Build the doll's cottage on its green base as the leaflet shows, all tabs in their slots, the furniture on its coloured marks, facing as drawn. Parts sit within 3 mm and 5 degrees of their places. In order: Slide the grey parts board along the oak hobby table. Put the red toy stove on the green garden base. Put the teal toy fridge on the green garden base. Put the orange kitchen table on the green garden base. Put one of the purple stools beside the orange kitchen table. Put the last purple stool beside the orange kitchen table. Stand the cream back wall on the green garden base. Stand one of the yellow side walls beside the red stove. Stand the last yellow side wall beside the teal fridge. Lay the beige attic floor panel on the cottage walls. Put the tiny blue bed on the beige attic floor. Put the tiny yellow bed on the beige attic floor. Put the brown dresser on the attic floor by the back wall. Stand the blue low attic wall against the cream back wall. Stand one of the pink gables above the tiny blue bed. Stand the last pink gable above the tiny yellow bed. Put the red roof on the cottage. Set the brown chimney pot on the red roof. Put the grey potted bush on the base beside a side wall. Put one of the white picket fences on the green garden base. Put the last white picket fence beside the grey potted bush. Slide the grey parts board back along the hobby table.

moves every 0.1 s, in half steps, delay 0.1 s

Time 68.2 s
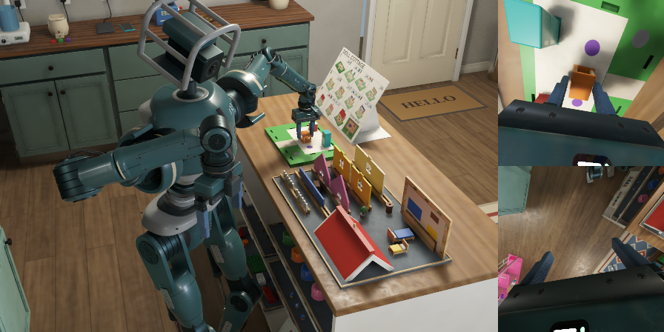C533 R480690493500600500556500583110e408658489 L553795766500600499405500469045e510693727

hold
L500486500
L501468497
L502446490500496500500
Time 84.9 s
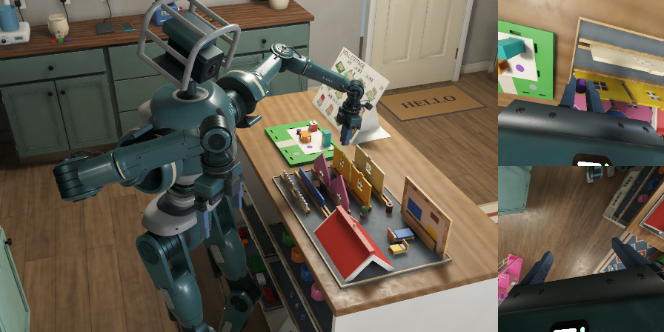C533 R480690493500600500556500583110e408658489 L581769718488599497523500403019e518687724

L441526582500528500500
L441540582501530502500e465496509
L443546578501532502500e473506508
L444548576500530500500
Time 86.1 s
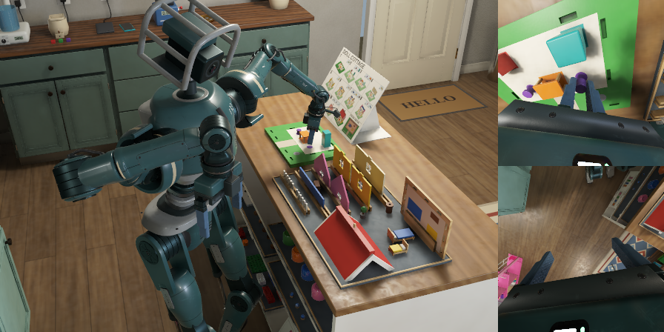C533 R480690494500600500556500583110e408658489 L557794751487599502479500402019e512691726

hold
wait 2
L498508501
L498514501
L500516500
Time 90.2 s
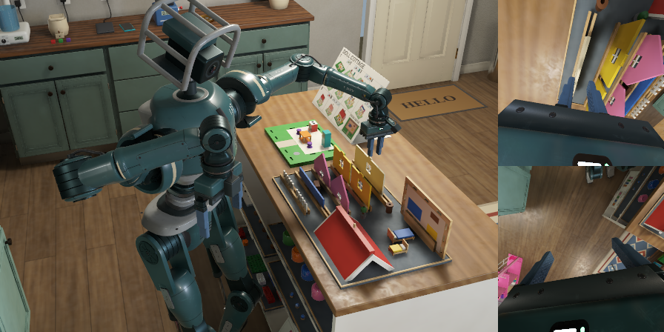C533 R480690493500600500556500583110e408658489 L609766675500600499405500469024e543695710

L508524488
L500516500
L500508500
L500502500
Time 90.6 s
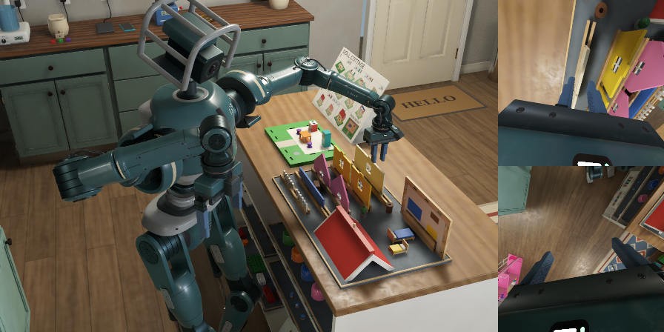C533 R480690494500600500556500583110e408658489 L609768674500600499405500470024e544696708

hold
hold
L498512501
L500528500
L500544500
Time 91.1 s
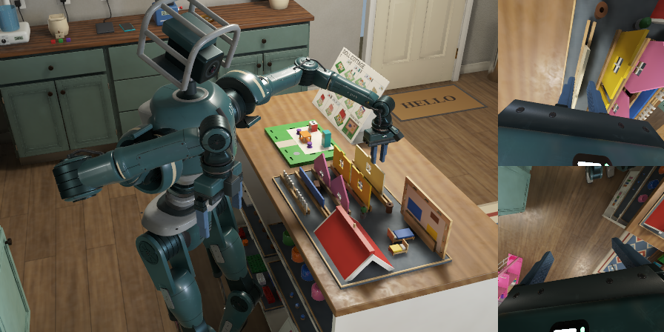C533 R480690494500600500556500583110e408658489 L609772674500600499405500470024e545696708

L500552500
L500546500
L500532500
L500514500
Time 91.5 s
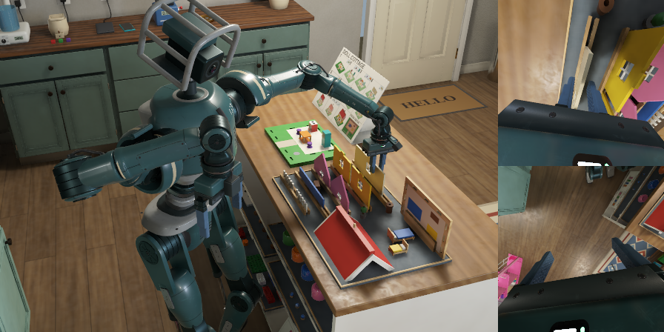C533 R480690494500600500556500583110e408658489 L609780674500600499405500470024e546699706

L500504500
L500500500
L500500500500502500476
hold
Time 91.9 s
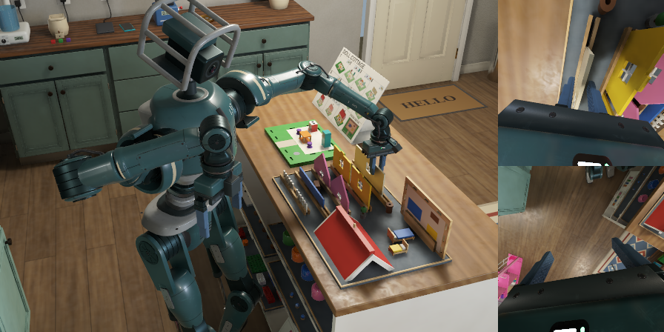C533 R480690494500600500556500583110e408658489 L609781674500600499405500470019e546699706

hold
hold
hold
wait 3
L500486500
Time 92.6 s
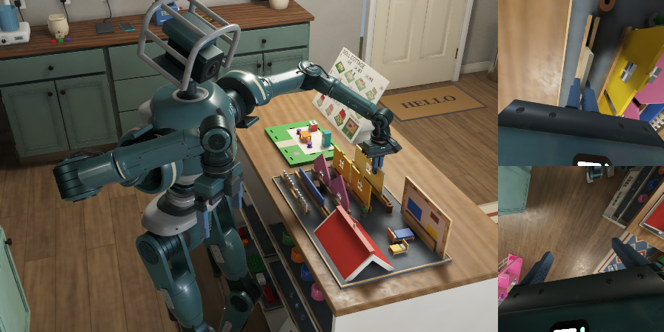C533 R480690494500600500556500583110e408658489 L609781674500600499404500470005e546699706

L500468500
L500440504
L497420512
L487412534
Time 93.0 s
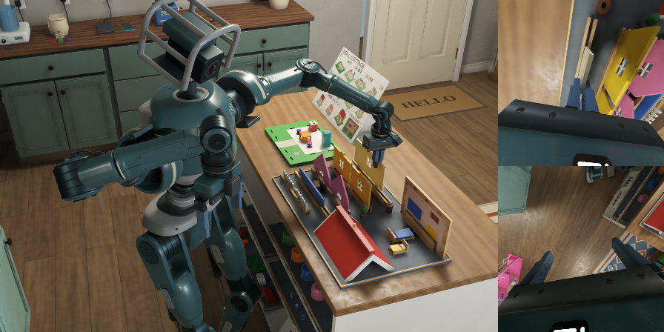C533 R480690494500600500556500583110e408658489 L609770675501600499404500470005e544696708

L478418558
L473436580500498500500
L469452591e446482540
L465466597e440488538
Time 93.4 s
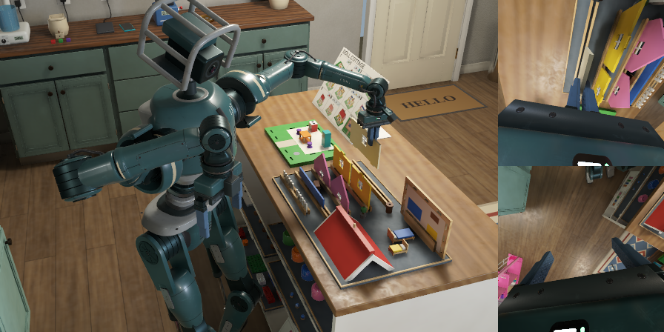C533 R480690494500600500556500583110e409659489 L603755693501600499405501470005e533691717

L464474600e442490533
L464480604e444488527
L464484604e451490522
L464486604e454494519
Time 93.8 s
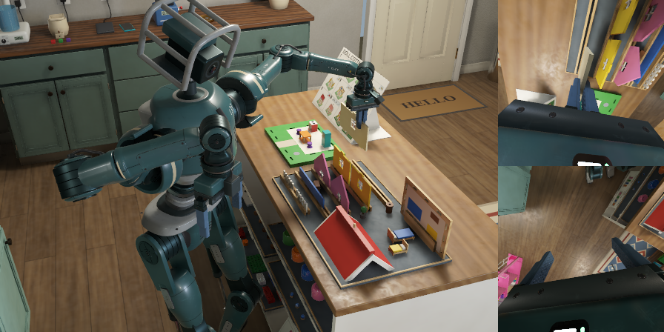C533 R480690494500600500556500583110e408658489 L595751715501600499405500470005e521689723

L463486602
L462488605
L462490605
L464496604
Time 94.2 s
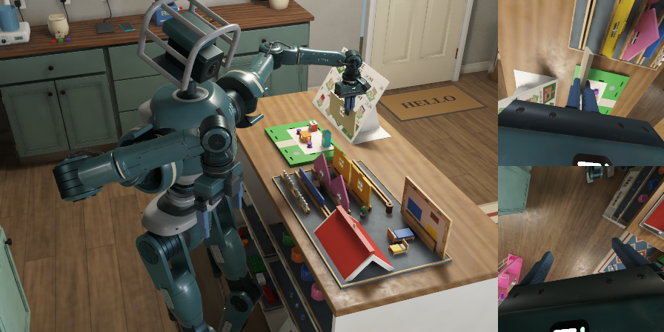C533 R480690494500600500556500583110e408658489 L587749737501600499405500470005e513687726

L464506604
L466522599e495512502
L469542591
L477568565
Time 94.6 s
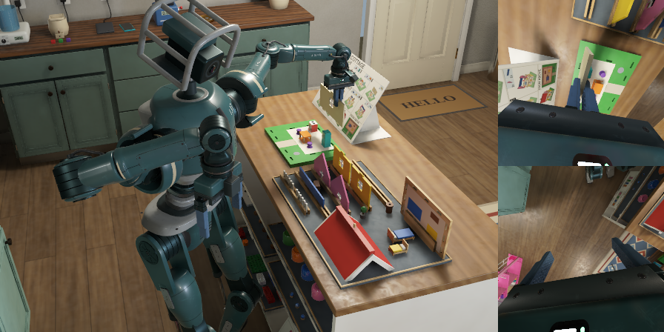C533 R480690494500600500556500583110e408659489 L580755757501600499405500470005e512689726

L487586539503498501500
L494588516
L498578505502500499500
L500556500
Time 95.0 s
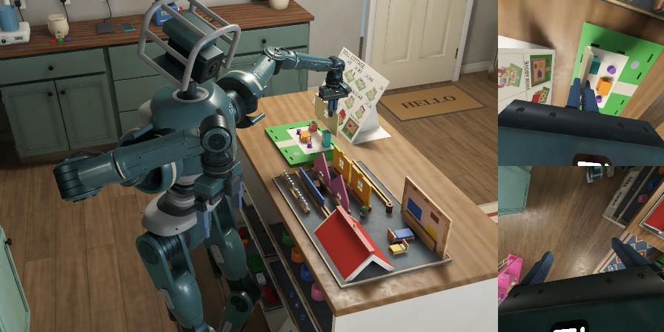C533 R480690494500600500556500583110e408658489 L579771760500600499405500469005e517693725

L500534500
L500516500
hold
hold
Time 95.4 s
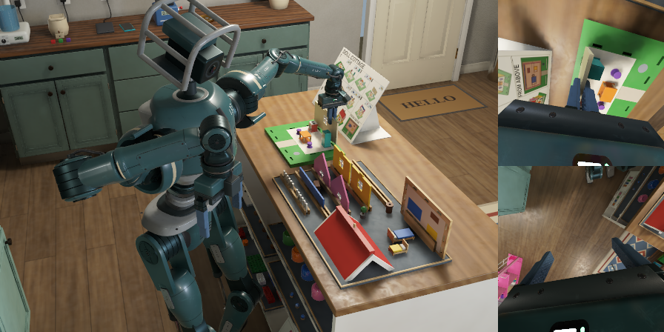C533 R480690494500600500556500583110e408658489 L579776760501600499405501469005e519694724

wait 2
L502506499
L501514497
L503516497
L500516500
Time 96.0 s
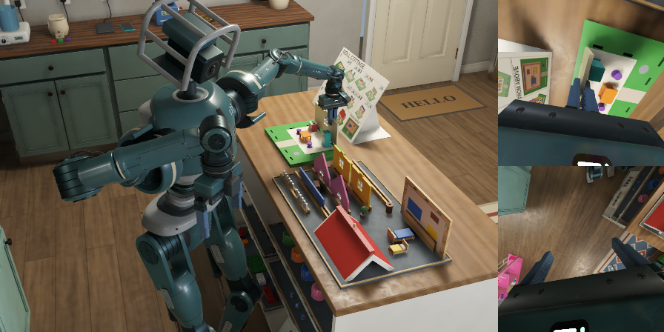C533 R480690494500600500556500583110e408658489 L579778760501600499405500469005e520694723

L500514500
L500512500
hold
hold
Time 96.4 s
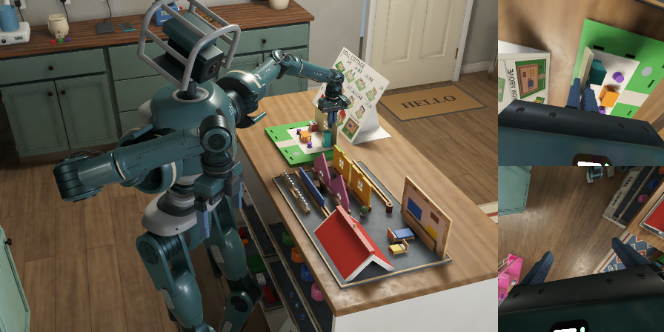C533 R480690494500600500556500583110e408658489 L579781760501600499405501469005e521695723

hold
L500502500500500500511
hold
hold
hold
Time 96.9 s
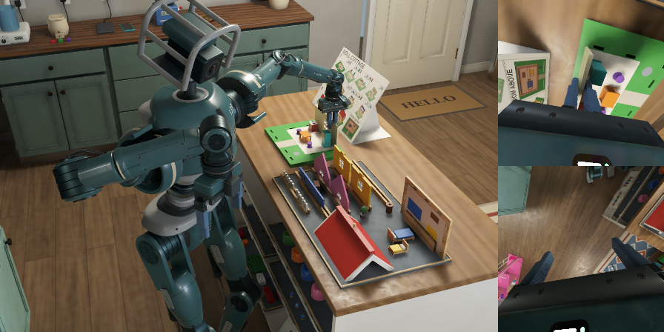C533 R480690494500600500556500583110e408658489 L579781760501600499405500469016e522695723

hold
hold
hold
hold
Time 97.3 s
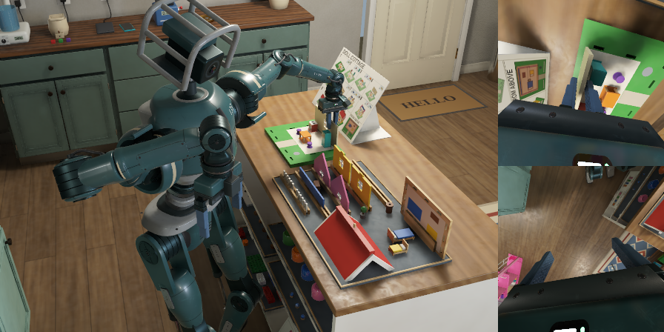C533 R480690494500600500556500583110e408658489 L579781760501600499405501469016e522695723

hold
hold
hold
hold
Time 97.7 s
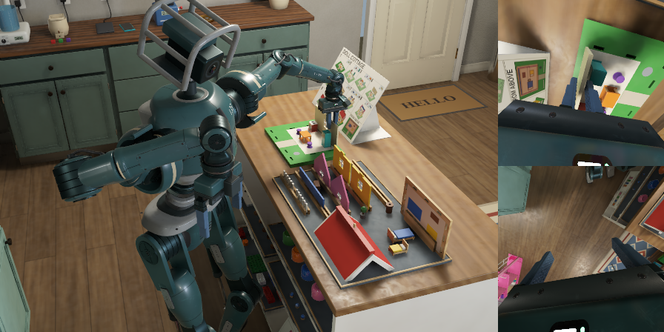C533 R480690494500600500556500583110e408658489 L579781760501600499405501469016e522695723

hold
L500488500
L500474500500500500508e485498507
L500450500e476490511
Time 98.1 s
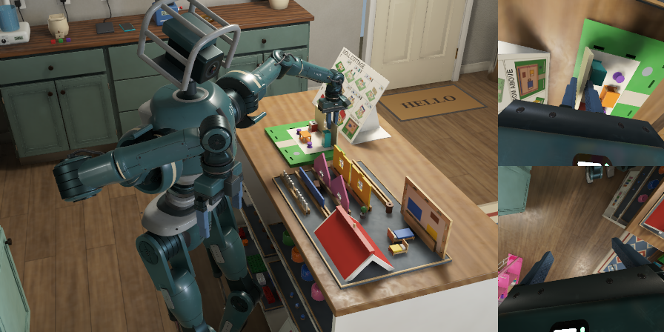C533 R480690494500600500556500583110e408658489 L579779760501600499405501469016e520695724

L501432497e473484512
L500424500e475482512
L500430500
L500450500
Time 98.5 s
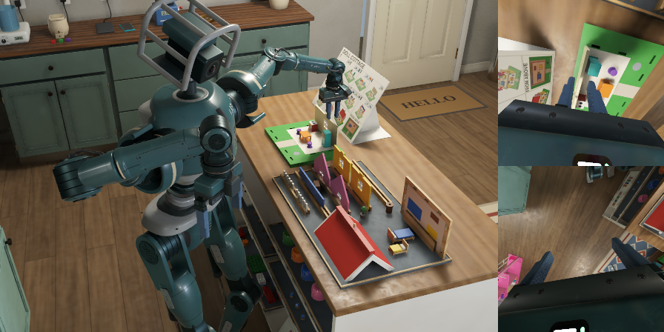C533 R480690494500600500556500583110e408658489 L579764760501600500405501469024e515691725

L500470500
L500486500
hold
hold
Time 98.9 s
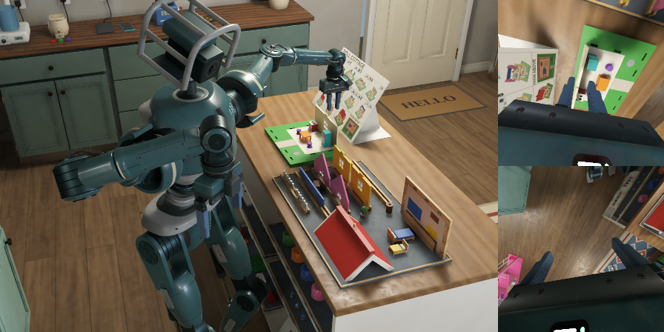C533 R480690494500600500556500583110e408658489 L579759760501600500405501469024e514690726

hold
B498502500
B490508500
B480517500
B471524499
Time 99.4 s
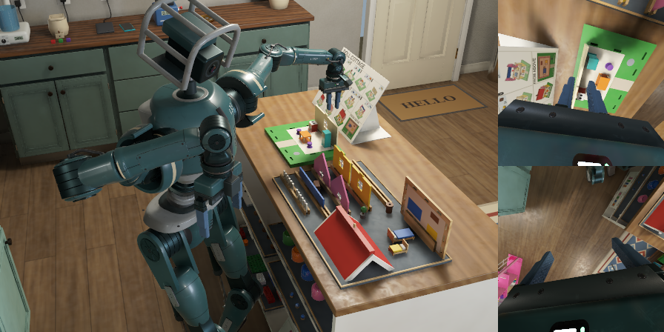C533 R479691497500600500556499583110e407658494 L578759764501600500405501469024e512690730

B466529499
B465530499
B467528500
B473523500
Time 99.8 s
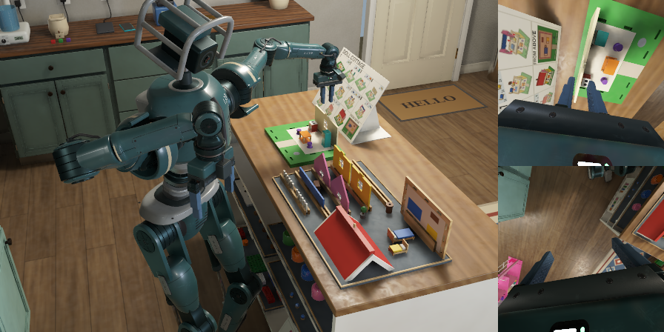C533 R474690514500600500556500583110e402658512 L574759781501600499405501469024e508690748

B482515500
B493507500
hold
hold
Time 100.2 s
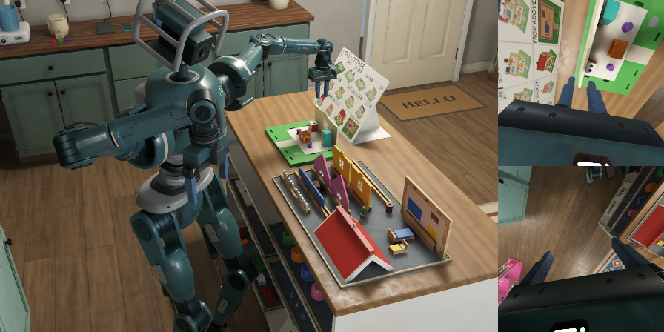C533 R472690523500600500556500583110e400658518 L571759789501600499405501469024e506690755

hold
hold
L500500500
hold
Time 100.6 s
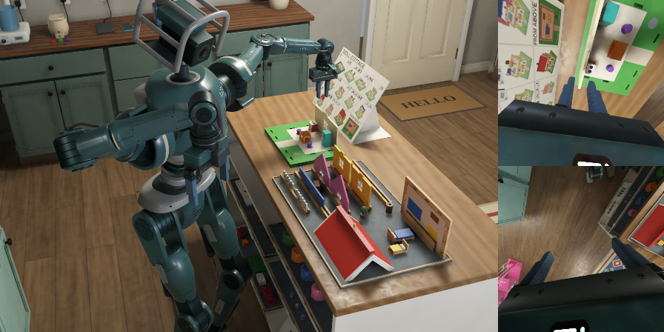C533 R472690522500600500556500583110e400658518 L572759788501600499405501469024e506690754

hold
hold
L502500484
L504500465
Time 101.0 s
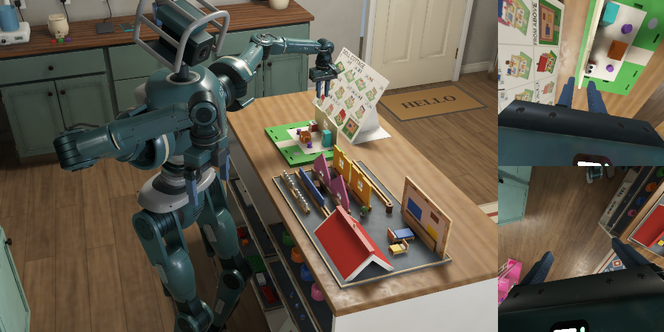C533 R472690522500600500556500583110e400658518 L572759788501600499405501469024e506690755

L509500437
L510502412
L511502394
L513502389e492496501
